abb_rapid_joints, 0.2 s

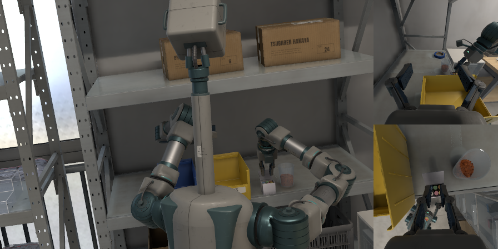R joints 96 12 -65 88 -109 95 41, 569 45 1051, 38 22 -90, 50 -87 0, 19. L joints 141 -7 131 93 115 111 -119, 593 265 1199, 51 -86 -7, -86 -51 1, 96. Torso joints 277. Base. Camera -1109 -674 1744, 82 52 -25, 50 -86 -12
T_ROB_R: MoveAbsJ [96.3,12.0,-65.5,88.3,-109.1,95.3,41.3], vmax, fine, tool0;
T_ROB_R: g_MoveTo 19.2;
T_ROB_L: MoveAbsJ [141.2,-6.7,131.2,92.5,114.8,111.2,-118.9], vmax, fine, tool0;
T_ROB_L: g_MoveTo 96.0;
Set_torso [276.7];
Set_base [0.0,0.0,0.0];

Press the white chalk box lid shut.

T_ROB_R: MoveAbsJ [99.7,6.0,-65.6,75.1,-107.8,94.9,34.3], vmax, fine, tool0;
T_ROB_L: MoveAbsJ [141.2,-6.6,131.2,92.4,114.8,111.2,-118.9], vmax, fine, tool0;
